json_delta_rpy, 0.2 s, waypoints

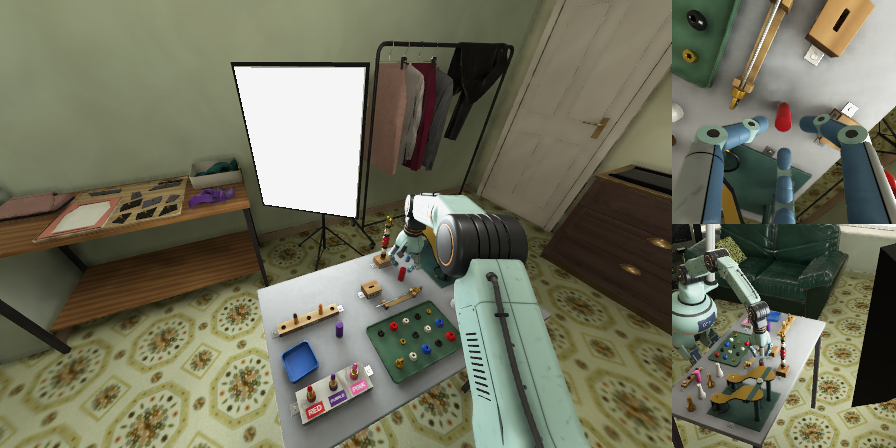R 589 -180 89, -1 1 -100, 98 21 -1, 42, tips 0 -29 146, 25 15 146, -25 15 147. Base. Camera 63 192 709, 79 -16 -59, -20 -98 0

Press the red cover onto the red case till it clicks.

{"arm": {"position": {"x": 1.6, "y": -0.7, "z": -3.5}, "rotation": {"roll": -0.2, "pitch": -0.3, "yaw": 0.0}, "grip": 0.29, "thumb": {"thumb_x": 0.0, "thumb_y": 0.5, "thumb_z": 0.0}, "index": {"index_x": 0.1, "index_y": 0.1, "index_z": 0.0}, "middle": {"middle_x": -0.4, "middle_y": -0.2, "middle_z": -0.7}}, "base": {"forward": -0.1, "left": 0.0, "turn_left": 0.0}}
